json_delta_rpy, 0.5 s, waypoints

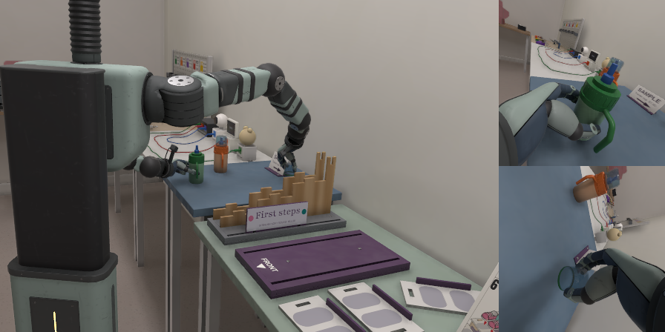R 618 -499 66, 24 -31 -92, 79 61 0, 38, tips 13 13 105, 20 63 105, 6 63 105, -8 34 53. L 568 -160 45, 37 -86 -34, -92 -39 0, 47, tips 12 -9 104, 20 -69 105, 5 -69 105, -9 -36 47. Base. Camera -948 -431 516, 96 5 -28, 7 -100 5

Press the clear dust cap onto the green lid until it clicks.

{"right": {"position": {"x": -15.3, "y": 105.1, "z": 64.9}, "rotation": {"roll": 0.4, "pitch": 0.1, "yaw": 5.3}, "grip": 0.29, "thumb": {"thumb_x": 1.0, "thumb_y": 20.4, "thumb_z": -4.1}, "index": {"index_x": -1.1, "index_y": -9.6, "index_z": -1.8}, "middle": {"middle_x": -0.8, "middle_y": -10.5, "middle_z": -2.9}, "ring": {"ring_x": 0.0, "ring_y": 0.0, "ring_z": -3.7}}, "left": {"position": {"x": -0.3, "y": 0.0, "z": 0.6}, "rotation": {"roll": 0.7, "pitch": -0.2, "yaw": 0.1}, "grip": 0.40, "thumb": {"thumb_x": 3.7, "thumb_y": -30.0, "thumb_z": -7.0}, "index": {"index_x": -1.5, "index_y": 14.8, "index_z": -2.0}, "middle": {"middle_x": -0.2, "middle_y": 15.9, "middle_z": -3.9}, "ring": {"ring_x": 0.0, "ring_y": 0.4, "ring_z": 0.3}}}
